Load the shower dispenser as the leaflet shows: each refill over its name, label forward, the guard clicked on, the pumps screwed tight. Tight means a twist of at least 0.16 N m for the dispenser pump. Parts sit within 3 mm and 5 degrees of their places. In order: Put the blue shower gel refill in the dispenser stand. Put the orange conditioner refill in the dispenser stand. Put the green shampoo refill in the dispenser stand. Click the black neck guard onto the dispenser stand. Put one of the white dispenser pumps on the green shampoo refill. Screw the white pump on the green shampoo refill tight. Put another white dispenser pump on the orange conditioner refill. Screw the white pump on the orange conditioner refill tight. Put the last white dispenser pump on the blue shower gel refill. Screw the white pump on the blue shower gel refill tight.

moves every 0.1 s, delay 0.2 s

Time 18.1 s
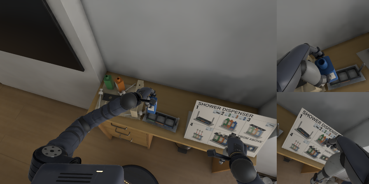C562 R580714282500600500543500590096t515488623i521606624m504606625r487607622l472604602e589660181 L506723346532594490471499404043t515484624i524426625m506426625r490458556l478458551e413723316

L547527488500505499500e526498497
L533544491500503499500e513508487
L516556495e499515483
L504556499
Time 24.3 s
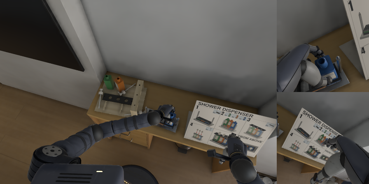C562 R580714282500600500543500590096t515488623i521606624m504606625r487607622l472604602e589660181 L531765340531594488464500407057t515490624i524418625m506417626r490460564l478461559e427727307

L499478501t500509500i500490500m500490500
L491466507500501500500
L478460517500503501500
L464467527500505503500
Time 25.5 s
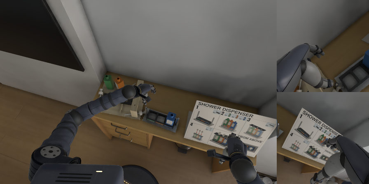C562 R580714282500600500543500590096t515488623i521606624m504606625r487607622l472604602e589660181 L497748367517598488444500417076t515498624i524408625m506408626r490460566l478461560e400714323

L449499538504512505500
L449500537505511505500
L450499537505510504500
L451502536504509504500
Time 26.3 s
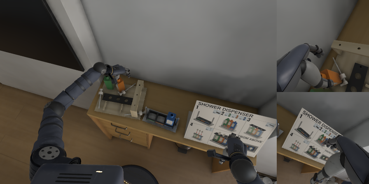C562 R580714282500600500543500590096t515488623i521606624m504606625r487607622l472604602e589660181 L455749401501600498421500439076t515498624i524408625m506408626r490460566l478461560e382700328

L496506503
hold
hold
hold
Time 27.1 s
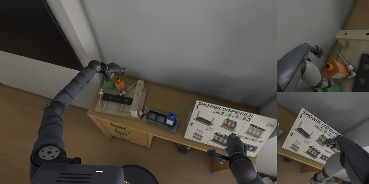C562 R580714282500600500543500590096t515488623i521606624m504606625r487607622l472604602e589660181 L448753406500600500419500441073t515497624i524409625m506409626r490460566l478461560e383700328

L501520500t500495500i500505500m500505500
L500517500500500500500i500505500m500505500
L499513500t500496500i500505500m500505500
L500507500t500496500i500505500m500505500
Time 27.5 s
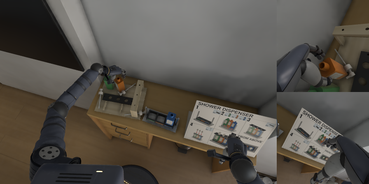C562 R580714282500600500543500590096t515488623i521606624m504606625r487607622l472604602e589660181 L449761407499600500419499442059t515490624i524416625m506416626r490460566l478461560e387703328

L500503500t500496500i500505500m500505500
L500501500t500496500i500505500m500505500
Lt500496500i500505500m500506500
Lt500501500i500505500m500502500
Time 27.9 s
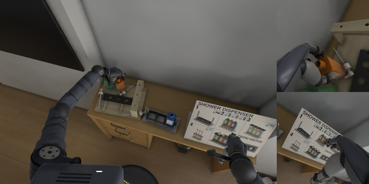C562 R580714282500600500543500590096t515488623i521606624m504606625r487607622l472604602e589660181 L449765407500600500419500441048t515485624i524422625m506422626r490460566l478461560e388704327

Lt500495500i500502500m500503499
Lt501487498i500504499m500505498r500500497l501499498
Lt501480497i499507499m500507498
Lt501482497m500508498r500500497l501499497
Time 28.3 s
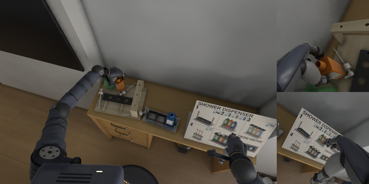C562 R580714282500600500543500590096t515488623i521606624m504606625r487607622l472604602e589660181 L449765407500600500419500441045t515485625i524425626m506425626r490460566l478461559e388705328

Lt501482497i499510499m500510498r500500497
Li499510498r500500497l500500498
Lr500500497l500500498
L500499499
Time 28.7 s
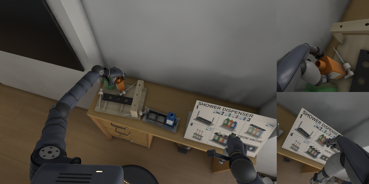C562 R580714282500600500543500590096t515488623i521606624m504606625r487607622l472604602e589660181 L449765407500600500419500441043t515483624i524425626m507425625r490460562l479460556e388705327

L500492499m499509497r500499497l500499498
L500482500
L500465501t501481496l500499498e489486505
L501449500r499499498l500499498e486480506
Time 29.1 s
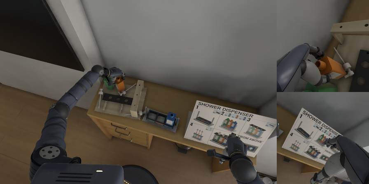C562 R580714282500600500543500590096t515488623i521606624m504606625r487607622l472604602e589660181 L448764406499600499419499441043t515484624i524426625m506426626r490459558l479459554e387704327

L500439499e486478507
L502436498e489478507
L510440492499498499500r500498499l500500499
L520447484499495499500
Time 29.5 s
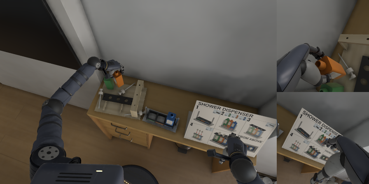C562 R580714282500600500543500590096t515488623i521606624m504606625r487607622l472604602e589660181 L449742406499600500419500441043t515484624i523426625m506426625r490458556l478458551e382697330

L533465472500493500500
L543481463500491501500
L549493459499490500500
L549497459500489500500
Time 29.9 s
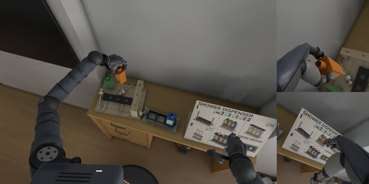C562 R580714282500600500543500590096t515488623i521606624m504606625r487607622l472604602e589660181 L459724397500600500424500435043t515484624i523426625m506426625r490457555l478458551e380692332

L549500459500488500500
L549499459500488499500
L549499459499488499500
L549499458499488500500e545509505
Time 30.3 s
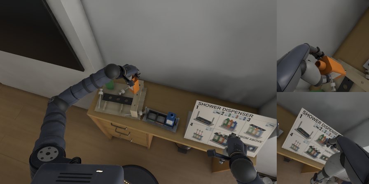C562 R580714282500600500543500590096t515488623i521606624m504606625r487607622l472604602e589660181 L476723382500600500434500425043t515484624i523426625m506426625r490457555l478458551e389696333

L549499459500488500500
L549499459500489500500
L548504459500490500500
L545511461500491500500
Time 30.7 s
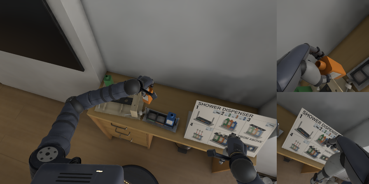C562 R580714282500600500543500590096t515488623i521606624m504606625r487607622l472604602e589660181 L497723363501600500449500414043t515484624i523426625m506426625r490457555l478458551e407701334

L535528469500493500500e536513487
L524545480500496500500e519517484
L511555491500498500500e504520484
L502554497e496519486
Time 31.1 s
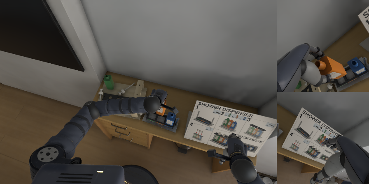C562 R580714282500600500543500590096t515488623i521606624m504606625r487607622l472604602e589660181 L516732346500600500461500408043t515484624i523426625m506426625r490457555l478458551e427706329

L498543500e494515489
L498529500e495509493
L500514500
hold
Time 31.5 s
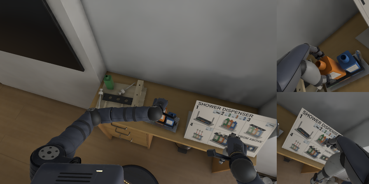C562 R580714282500600500543500590096t515488623i521606624m504606625r487607622l472604602e589660181 L518752345500600499462500407043t515484624i523426625m506426625r490457555l478458551e427713323

hold
hold
hold
hold
L499500500
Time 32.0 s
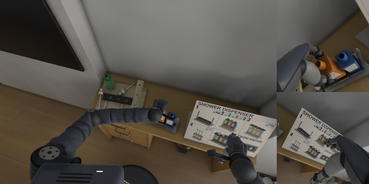C562 R580714282500600500543500590096t515488623i521606624m504606625r487607622l472604602e589660181 L518755344500600500462500407043t515484624i523426625m506426625r490457555l478458551e427714322

L499501500
L499502500
L499503500
L499504500
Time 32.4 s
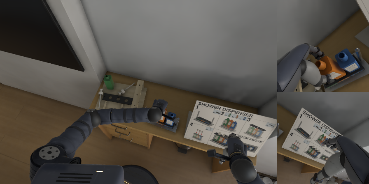C562 R580714282500600500543500590096t515488623i521606624m504606625r487607622l472604602e589660181 L518755345500600500462500407043t515484624i523426625m506426625r490457555l478458551e427715322

L500504500
L500504500
L500504500
L500504500
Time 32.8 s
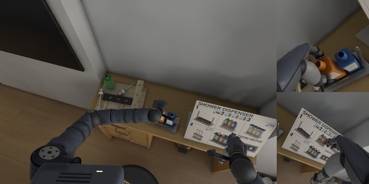C562 R580714282500600500543500590096t515488623i521606624m504606625r487607622l472604602e589660181 L517757345501600500462500407043t515484624i523426625m506426625r490457555l478458551e426715322

L500504499
L499504499
L499504499
L500504500
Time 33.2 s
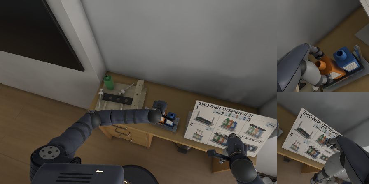C562 R580714282500600500543500590096t515488623i521606624m504606625r487607622l472604602e589660181 L518759345500600500462500407043t515484624i523426625m506426625r490457555l478458551e426716321

L500504500
L500504500
L500504500
L500504500
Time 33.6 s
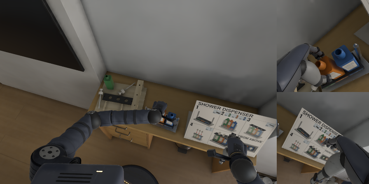C562 R580714282500600500543500590096t515488623i521606624m504606625r487607622l472604602e589660181 L517762345500600499462500407043t515484624i523426625m506426625r490457555l478458551e426717320

L500504500
hold
L499500499
hold
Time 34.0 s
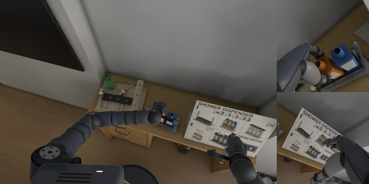C562 R580714282500600500543500590096t515488623i521606624m504606625r487607622l472604602e589660181 L518764345501600500462500407043t515484624i523426625m506426625r490457555l478458551e426717320

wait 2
Lt501491499i500504499m500504499
L500500499t500501500i500501500m500501500
L500499499t500502500i500499500m500499500
Lt500502500i500497500m500497500
Lt500503500i500496500m500496500
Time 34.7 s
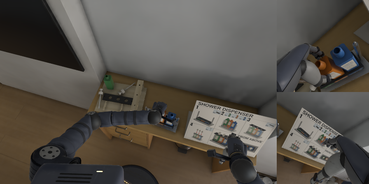C562 R580714282500600500543500590096t515488623i521606624m504606625r487607622l472604602e589660181 L517764345501600500462500407044t515484624i524425625m506425625r490457555l478458551e426717320

Lt500505500i500493500m500493500r500501502l500501501
L500500500t500503500i500495500m500495500r500504504l501503503
Lt500499500i500498500m500498500r500501505l501502505
L497491502t500507500i500492500m500492500r500501503
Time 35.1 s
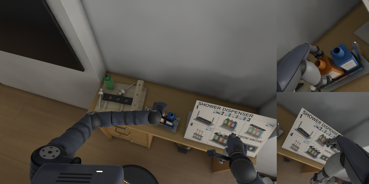C562 R580714282500600500543500590096t515488623i521606624m504606625r487607622l472604602e589660181 L517764344500600500462500407053t515488624i524420625m506420625r490457556l478459551e426717319

L493478504t500510500i500490500m500490500r500499505
L480472514500504500500l500499503e479488515
L464476525500509502500t500504500e461483519
L452484533501515503500r500500502l500500502e448481518
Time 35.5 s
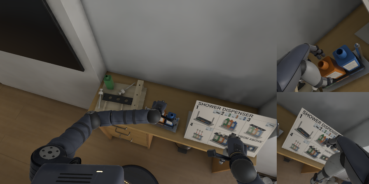C562 R580714282500600500543500590096t515488623i521606624m504606625r487607622l472604602e589660181 L516759345501600500462500407069t515495625i524411626m506411626r490459561l478461556e425716321

L448491535501519503500e443480513
L448496535502521503500r500501501l501500501e443478509
L449497535503523503500r500501501l501500501e447475505
L449498534503525504500e450473502
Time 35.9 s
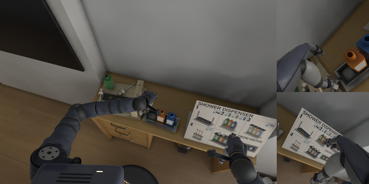C562 R580714282500600500543500590096t515488623i521606624m504606625r487607622l472604602e589660181 L499752358497600501445499417076t515499624i524408625m506408625r490459565l478460558e405709328

L449498534503526504500l500501501e456472500
L448498535504526503500e461473498
L447498535504526502500
L448498534504526502500
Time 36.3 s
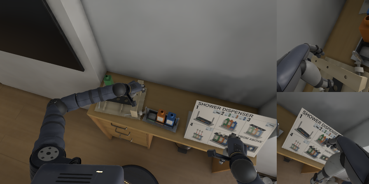C562 R580714282500600500543500590096t515488623i521606624m504606625r487607622l472604602e589660181 L477751374493599508419499442076t515499624i524408625m506408625r490460566l479461559e384698331

L450498533504525502500
L450498534504524501500
L449499534504523501500
L450500533504520500500
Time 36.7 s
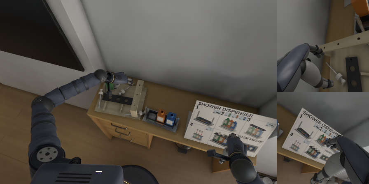C562 R580714282500600500543500590096t515488623i521606624m504606625r487607622l472604602e589660181 L456750390495599516403499476076t515499624i524408625m506408625r490460566l479461560e373689330

L454502531503517500500
L463504525503512500500
L476507517502507500500
L487506509501503501500
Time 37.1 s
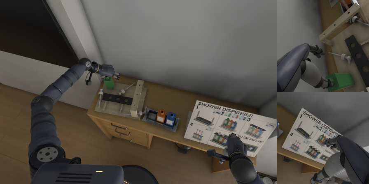C562 R580714282500600500543500590096t515488623i521606624m504606625r487607622l472604602e589660181 L435750405501598522400500504076t515499624i524408625m506408625r490460566l479461560e375689330

L495503503
hold
hold
hold
